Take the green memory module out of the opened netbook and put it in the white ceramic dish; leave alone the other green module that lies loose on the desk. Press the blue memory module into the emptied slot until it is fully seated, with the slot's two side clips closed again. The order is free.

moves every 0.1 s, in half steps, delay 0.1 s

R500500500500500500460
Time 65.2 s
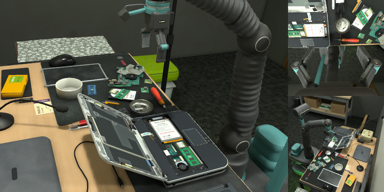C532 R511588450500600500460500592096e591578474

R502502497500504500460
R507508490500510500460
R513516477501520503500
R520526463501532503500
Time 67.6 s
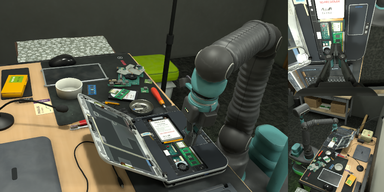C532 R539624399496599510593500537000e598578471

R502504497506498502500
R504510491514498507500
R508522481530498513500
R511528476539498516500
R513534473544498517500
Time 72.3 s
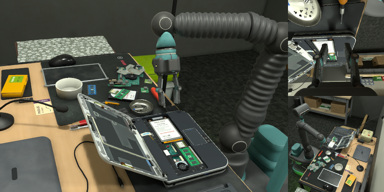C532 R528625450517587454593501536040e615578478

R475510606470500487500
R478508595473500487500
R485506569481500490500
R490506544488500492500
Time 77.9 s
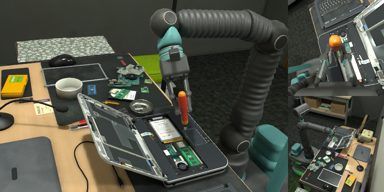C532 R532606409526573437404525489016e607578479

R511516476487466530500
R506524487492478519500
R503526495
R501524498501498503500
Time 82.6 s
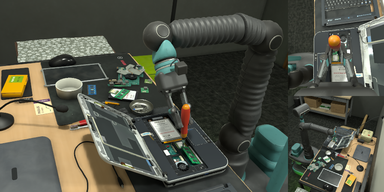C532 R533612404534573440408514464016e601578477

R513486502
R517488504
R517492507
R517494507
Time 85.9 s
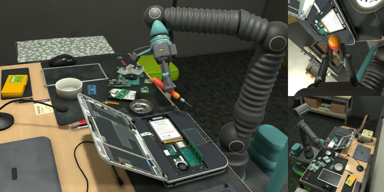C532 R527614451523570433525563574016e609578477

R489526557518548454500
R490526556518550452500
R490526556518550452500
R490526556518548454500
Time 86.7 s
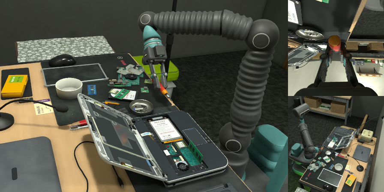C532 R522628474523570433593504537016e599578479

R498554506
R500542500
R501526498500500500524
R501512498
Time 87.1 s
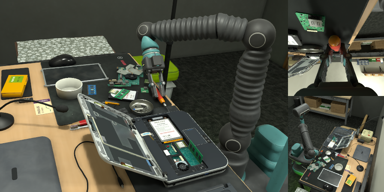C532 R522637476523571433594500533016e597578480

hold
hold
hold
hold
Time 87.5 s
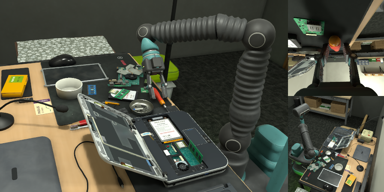C532 R522638475524570433594500533035e597578480

hold
hold
R500478500
R501456498502500501484
R503434488
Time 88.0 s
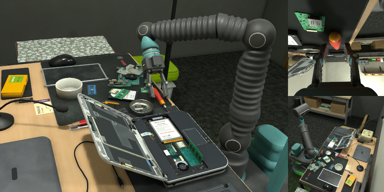C532 R522635475523571433594500533040e597578480

R507428471
R515444441504498501500
R525468411506498502500
R529486394508498503500
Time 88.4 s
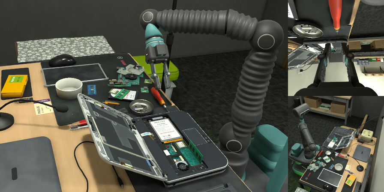C532 R524623466523573436594500534024e602578478

R530490390507498504500
R531492388507498504500
R532492387505498503500
R532492387506498502500
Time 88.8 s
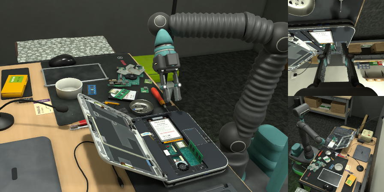C532 R530621446523577440594500535024e613578477

R531492388508500503500
R531494388507500504500
R531496388505498503500
R534508391
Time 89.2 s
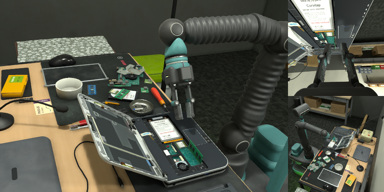C532 R537619420522581446593500537024e616579482

R534518398500500500500
R529520421
R520516448
R509510475
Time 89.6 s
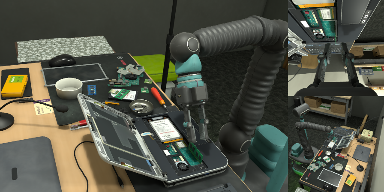C532 R544622401522582447593500537024e613578484

hold
hold
hold
R500508500
R500516500
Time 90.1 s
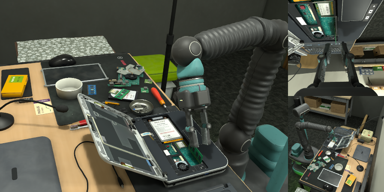C532 R545623399522582447593500537024e612578484

R500522500
R499526502
R499524502
R500520500
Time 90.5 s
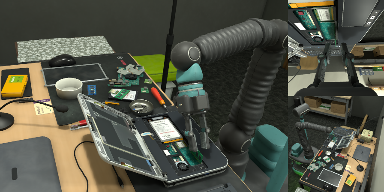C532 R545627399522582446593500537024e612578484

R500510500
R500504500
hold
R500500500502498501476
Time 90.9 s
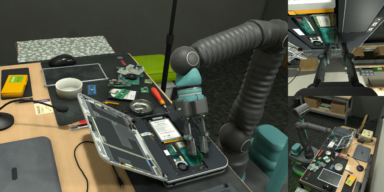C532 R545630399522582446593500537024e612578484

hold
R500500500500500500500
hold
hold
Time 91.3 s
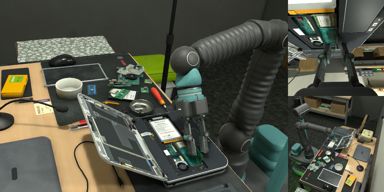C532 R545630399522582447593500538023e612578484

hold
hold
hold
hold
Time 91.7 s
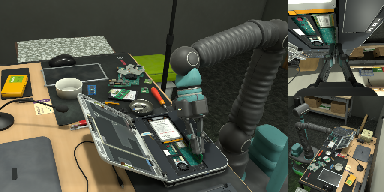C532 R545630399522582447593500538002e612578484

hold
R500488500
R499476502
R496464507
R487460513499502502500
R466464530499506504500
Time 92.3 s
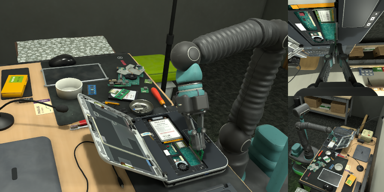C532 R544626399522582447593500538002e612578484

R445472550501508506500
R429478564500510507500
R422484571500510507500
R420486574501510510500
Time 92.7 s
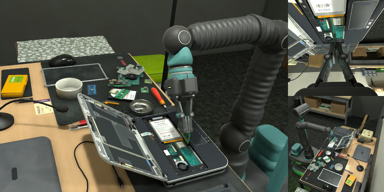C532 R534619409516582446594504533002e612578482

R418486573501512510500
R418486573501512510500
R418486573502512508500
R417488572502512508500
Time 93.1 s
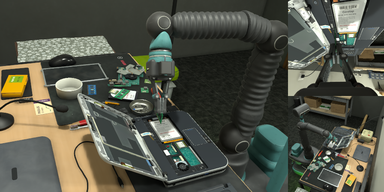C532 R517616424506583444596510525002e607578478

R413492570501512510500
R413500567499510509500
R411504566499510509500
R409508562499510509500
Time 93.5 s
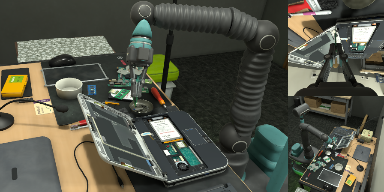C532 R499614439497583444597515517002e597578477

R408512559499510509500
R406516558497510508500
R405516560497512508500
R405514560499512509500
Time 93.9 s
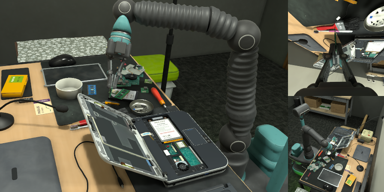C532 R480616452489582443597521510002e582580479

R406514558499510509500
R405516557497510508500
R408516556497510508500
R418514551497510508500
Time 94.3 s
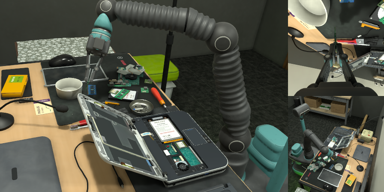C532 R460619464480580443597526503002e566584483

R432510541497508508500
R451508530498506506500
R471504519
R487500508
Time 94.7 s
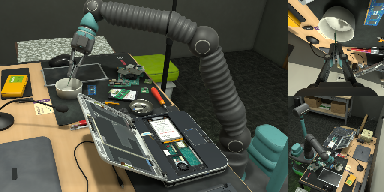C532 R445622474474578443595530497002e555590487

hold
hold
hold
R499510497
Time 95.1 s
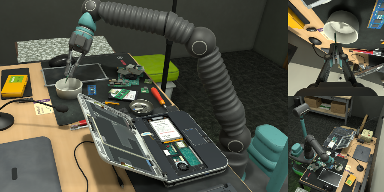C532 R444622475473578443595531497002e553591488

R499520494
R498532492
R498538492
R497538493
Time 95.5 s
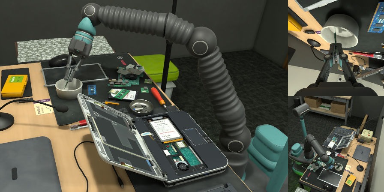C532 R443627474473578443595531497002e553591488

R497532493
R499524494
R499516497
hold
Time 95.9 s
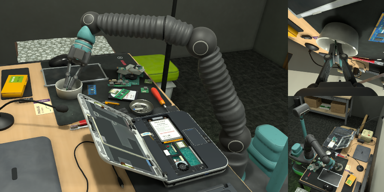C532 R443633472473578443595531497002e554591487

hold
hold
R500500500500500500510
R500500500500502500506
hold
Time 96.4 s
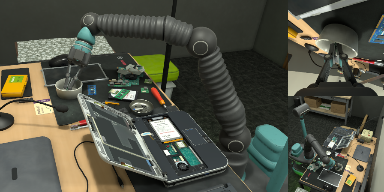C532 R443634472473578443595531496002e554591487

hold
hold
hold
hold
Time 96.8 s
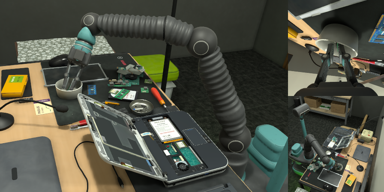C532 R443634472472578444595531496012e554590487

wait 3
R502492504
R505484511
R508476517
R512474522501498498526
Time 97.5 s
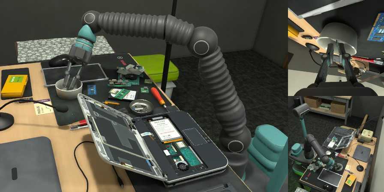C532 R444632474472578444595531496012e554590487

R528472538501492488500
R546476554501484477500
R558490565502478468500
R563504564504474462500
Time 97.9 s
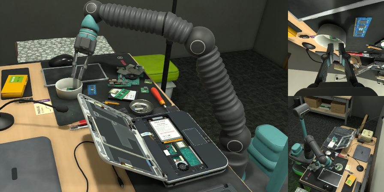C532 R449627481482580443597523501012e553591490

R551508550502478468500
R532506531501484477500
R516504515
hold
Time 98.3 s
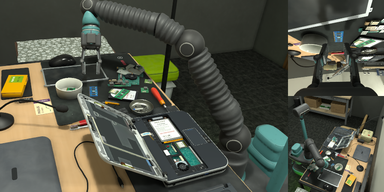C532 R460627492509582443599501517038e546597496

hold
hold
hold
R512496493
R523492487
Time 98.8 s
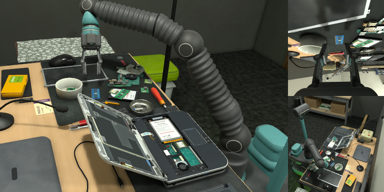C532 R460628492510582444599500517038e545597496

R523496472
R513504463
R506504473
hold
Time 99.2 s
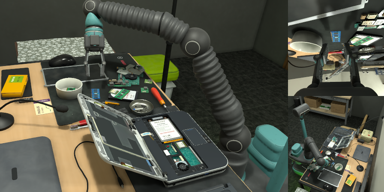C532 R464627487510582444598500517038e550593493

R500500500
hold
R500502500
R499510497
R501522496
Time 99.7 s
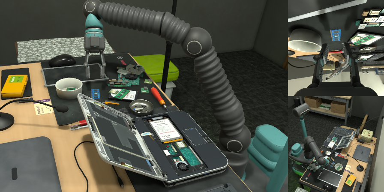C532 R464628486510582444599500517038e551593492

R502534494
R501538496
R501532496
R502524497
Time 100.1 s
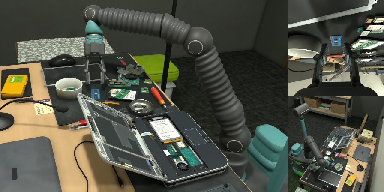C532 R464633485510582443598500517038e551592492

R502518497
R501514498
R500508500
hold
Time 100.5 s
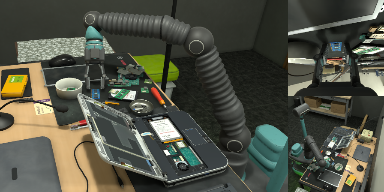C532 R464638484510582443598500517038e552592491

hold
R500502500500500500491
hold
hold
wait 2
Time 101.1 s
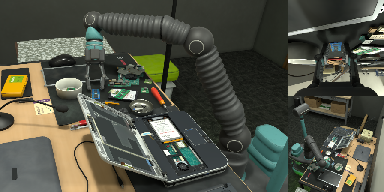C532 R465638484510582443598500517030e552592491

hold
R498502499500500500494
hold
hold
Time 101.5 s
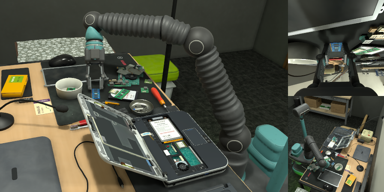C532 R465638484510582443598500517029e552592491

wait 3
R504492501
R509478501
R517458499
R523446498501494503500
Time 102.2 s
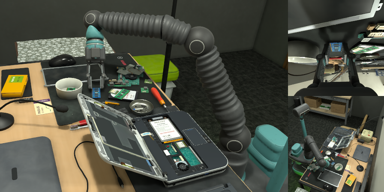C532 R465637484510582443598500517029e553592491

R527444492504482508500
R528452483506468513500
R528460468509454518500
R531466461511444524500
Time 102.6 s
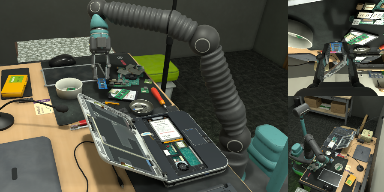C532 R471626482512584447595505529029e557589489

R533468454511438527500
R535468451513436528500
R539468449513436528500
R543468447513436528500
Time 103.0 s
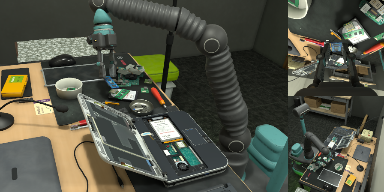C532 R476619474516590459576516563029e562586483

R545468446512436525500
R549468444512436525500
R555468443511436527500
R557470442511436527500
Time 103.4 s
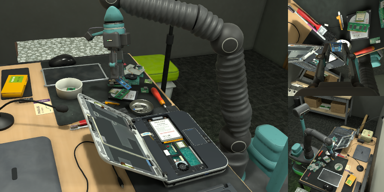C532 R486613463513596475535519592029e573582477

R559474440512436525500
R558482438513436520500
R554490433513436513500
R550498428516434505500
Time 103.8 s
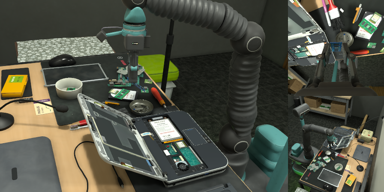C532 R499607449502599489480511597029e588579474

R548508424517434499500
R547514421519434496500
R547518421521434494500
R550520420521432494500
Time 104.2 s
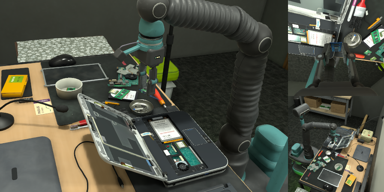C532 R510608433502600503436499577029e591579472

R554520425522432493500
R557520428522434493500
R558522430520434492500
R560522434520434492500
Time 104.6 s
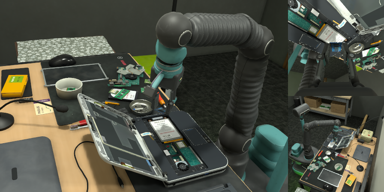C532 R521612417500598521407493536029e591579467

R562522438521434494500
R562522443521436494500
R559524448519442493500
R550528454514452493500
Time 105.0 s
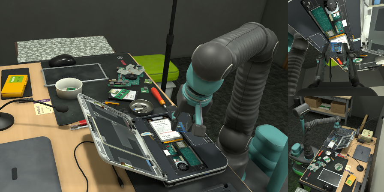C532 R533616405492594533400494493029e593579462

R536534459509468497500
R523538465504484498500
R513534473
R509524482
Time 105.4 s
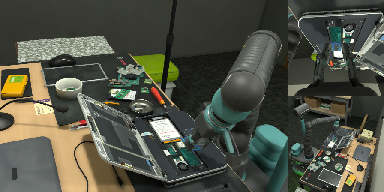C532 R543624394484591539407500462029e594580458

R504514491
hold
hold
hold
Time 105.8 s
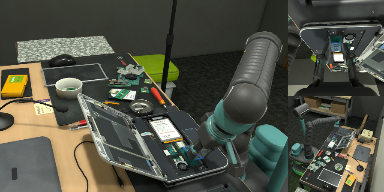C532 R544627392485591539407500462029e593580457

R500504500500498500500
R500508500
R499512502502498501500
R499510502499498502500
